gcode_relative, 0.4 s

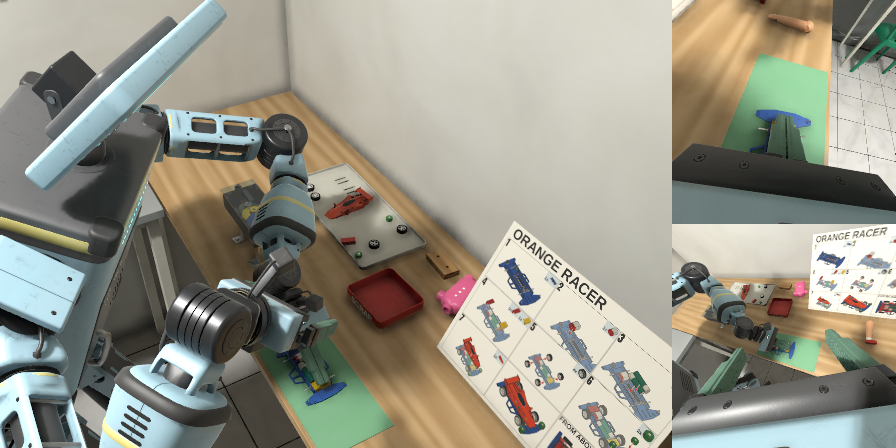R 433 -228 373, 36 71 -61, 85 -51 -10, 110. L 455 -70 29, 40 -62 -67, -84 -54 0, 0. Base. Camera 517 -883 1039, -3 78 -62, 100 2 -2

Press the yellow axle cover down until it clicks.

T2 G91 G1 X-2.2 Y2.1 Z-13.3 A0.0 B0.0 C0.0 S5.0
